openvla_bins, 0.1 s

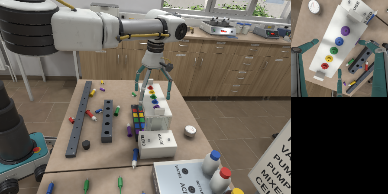R 11 3 709, -11 83 55, -98 -1 -19, 151, tips 0 -87 199, 68 41 200, -68 40 200. Base. Camera 526, 10 -83 -55

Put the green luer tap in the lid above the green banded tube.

128 128 128 128 128 128 223 128 129 128 127 127 128 128 128 128 128 128 128
